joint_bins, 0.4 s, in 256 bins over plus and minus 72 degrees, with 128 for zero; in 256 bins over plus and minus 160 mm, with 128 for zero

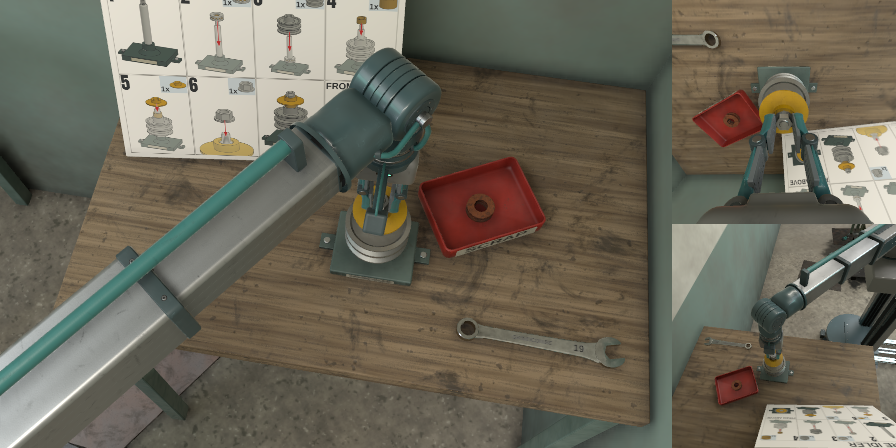R joints -53 94 171 171 0 -94 141, 536 635 169, 0 0 -100, -100 -3 0, 21. Torso joints 654. Base. Camera 548 203 1008, -7 42 -91, 99 17 0

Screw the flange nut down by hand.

128 128 128 128 128 128 128 36 128 128 128 128
